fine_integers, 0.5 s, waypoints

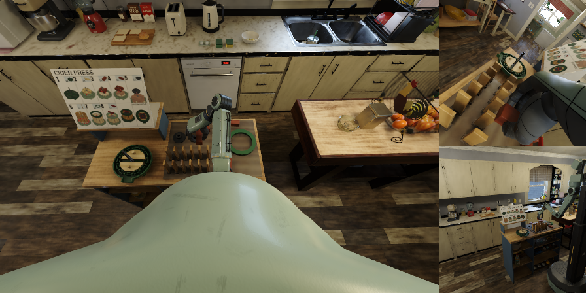R 568 128 1006, 1 0 -100, -10 100 0, 28, tips 19 33 148, 31 80 150, 8 81 149, -13 51 67. Base. Camera 97 2 1743, 50 1 -87, 3 -100 0
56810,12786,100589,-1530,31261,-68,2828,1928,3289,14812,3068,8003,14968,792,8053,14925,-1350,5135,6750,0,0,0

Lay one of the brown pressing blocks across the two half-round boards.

53955,24604,101394,-1283,31428,-34,1343,2245,5882,14010,2916,6784,14651,795,6854,14427,-1346,5057,6817,4,0,1
